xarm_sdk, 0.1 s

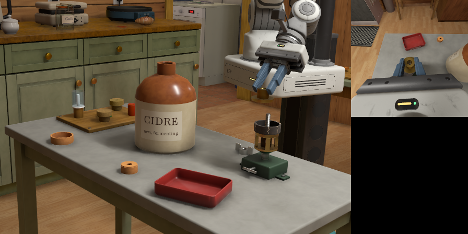R 451 574 203, 68 31 -66, 42 -91 1, 26. Camera 1135 1544 455, -41 -87 -27, -91 42 3
arm.set_servo_cartesian([450.5, 574.3, 203.0, 179.5, -48.5, 25.4])
arm.set_gripper_position(202)

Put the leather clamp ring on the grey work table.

arm.set_servo_cartesian([478.9, 543.1, 175.7, 179.5, -48.5, 23.4])
arm.set_gripper_position(147)
